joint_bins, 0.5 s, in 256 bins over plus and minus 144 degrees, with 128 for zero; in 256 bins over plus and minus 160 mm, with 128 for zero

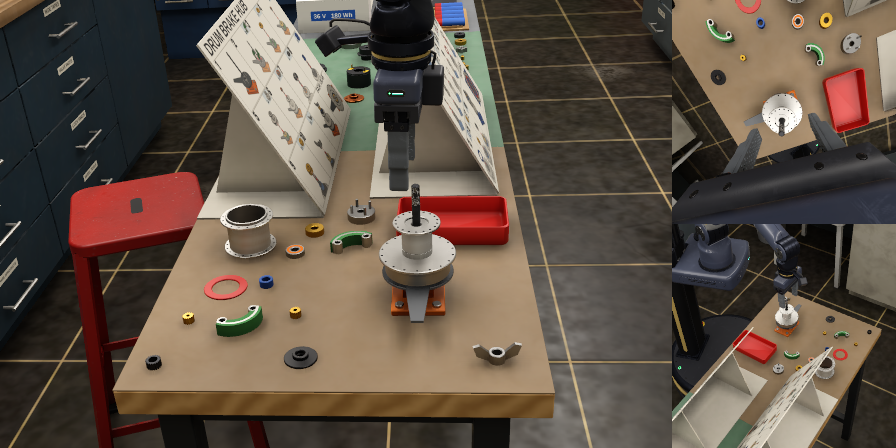R joints 36 33 79 0 66 -14, 447 -282 173, 2 -2 -100, -38 -93 1, 69. Torso joints 518. Camera 681 545 573, -16 -86 -48, -97 22 -7

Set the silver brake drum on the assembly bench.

128 130 133 128 121 127 161 128
